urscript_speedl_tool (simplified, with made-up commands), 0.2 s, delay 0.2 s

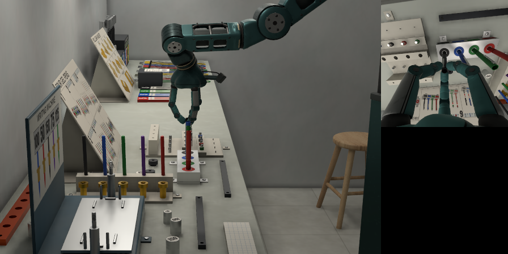R -3 430 1743, -1 100 0, -57 0 -82, 10, tips 0 -13 153, 11 7 152, -12 7 152. Base. Camera 564, 0 25 97, 100 -1 0

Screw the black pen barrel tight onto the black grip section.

speedl(in_tool([0.000, 0.003, 0.001, 0.00, 0.03, -2.10]), a=5)
rq_move(220)
set_thumb([0.000, -0.026, 0.001])
set_index([0.015, 0.008, 0.000])
set_middle([-0.018, 0.009, 0.000])
set_base([0.000, 0.000, 0.00])
